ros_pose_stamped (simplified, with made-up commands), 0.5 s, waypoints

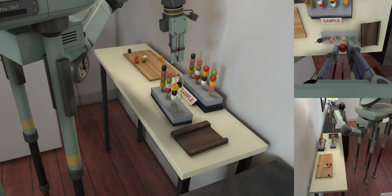R 499 -250 241, 12 -7 -99, -51 -86 0, 23. Base. Camera -249 -710 598, 67 52 -53, 63 -78 4
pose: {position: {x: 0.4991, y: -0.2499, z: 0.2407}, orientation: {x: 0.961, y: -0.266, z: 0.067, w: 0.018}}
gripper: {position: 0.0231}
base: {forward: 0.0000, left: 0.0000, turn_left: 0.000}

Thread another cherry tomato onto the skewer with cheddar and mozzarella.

pose: {position: {x: 0.5028, y: -0.2594, z: 0.2113}, orientation: {x: 0.964, y: -0.265, z: 0.024, w: -0.004}}
gripper: {position: 0.0223}
